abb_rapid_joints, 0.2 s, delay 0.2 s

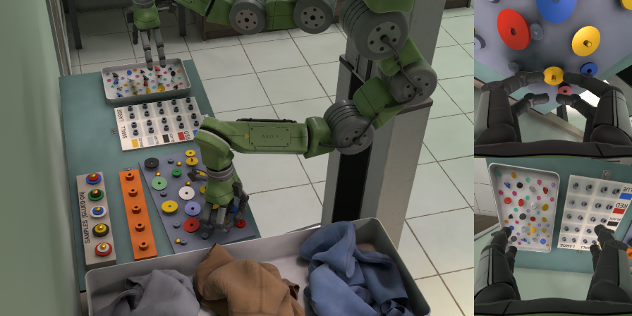R joints 35 -28 96 46 117 151 -8, 395 -418 164, 0 0 -100, 0 100 0, 126, tips 18 -74 147, 18 74 147, -18 74 147, -18 -74 147. L joints -10 -36 68 69 45 -135 95, 389 167 19, -7 10 -99, -81 -59 0, 25, tips 18 21 130, 18 -20 131, -18 -13 128, -18 13 128. Torso joints 717. Base. Camera 803 1208 1174, -30 -70 -65, -92 38 0
T_ROB_R: MoveAbsJ [35.1,-28.3,96.3,45.9,117.4,151.0,-7.7], vmax, fine, tool0;
T_ROB_R: g_MoveTo 126.1;
T_ROB_R: Set_thumb [18.4,-73.9,146.7];
T_ROB_R: Set_index [18.4,73.7,146.7];
T_ROB_R: Set_middle [-18.4,73.7,146.7];
T_ROB_R: Set_ring [-18.4,-73.7,146.7];
T_ROB_L: MoveAbsJ [-9.7,-35.6,68.2,68.7,45.1,-134.8,94.8], vmax, fine, tool0;
T_ROB_L: g_MoveTo 25.0;
T_ROB_L: Set_thumb [18.4,21.1,130.4];
T_ROB_L: Set_index [18.4,-19.8,130.6];
T_ROB_L: Set_middle [-18.4,-13.2,127.9];
T_ROB_L: Set_ring [-18.4,12.6,127.8];
Set_torso [716.8];
Set_base [0.0,0.0,0.0];

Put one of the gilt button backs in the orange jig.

T_ROB_R: MoveAbsJ [35.1,-28.1,96.2,45.8,117.4,151.0,-7.7], vmax, fine, tool0;
T_ROB_R: Set_ring [-18.4,-73.6,146.7];
T_ROB_L: MoveAbsJ [-9.2,-32.2,70.1,66.4,47.4,-138.7,89.1], vmax, fine, tool0;
T_ROB_L: g_MoveTo 10.1;
T_ROB_L: Set_thumb [18.4,15.0,127.7];
T_ROB_L: Set_index [18.4,-11.8,126.9];
T_ROB_L: Set_middle [-18.4,-10.2,127.0];
T_ROB_L: Set_ring [-18.4,9.6,127.0];
Set_base [0.1,0.0,0.0];
